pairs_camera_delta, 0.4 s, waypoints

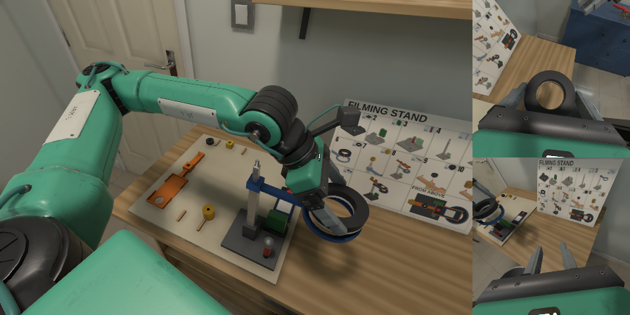R 458 190 274, -15 -6 99, 98 -12 14, 36. L 185 81 409, 65 69 32, -33 63 -70, 99. Base. Head 34 42. Camera 600, 0 -74 -67

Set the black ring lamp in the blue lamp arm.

R: position x=+0 y=+0 z=+0 | L: position x=+0 y=+7 z=+8 rotation rx=-0.3 ry=-0.4 rz=+0.4 grip=-10 | base forward=+0 left=+0 turn_left=+0.0
